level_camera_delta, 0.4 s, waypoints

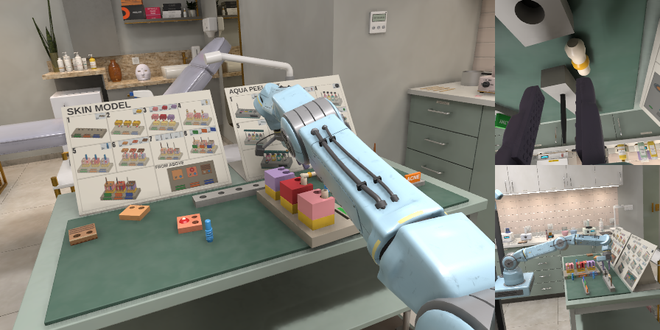R 129 342 943, 38 92 10, -27 1 96, 29. Camera 409, -2 34 94, 100 7 0

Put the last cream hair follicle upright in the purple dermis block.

R501513514502494497500
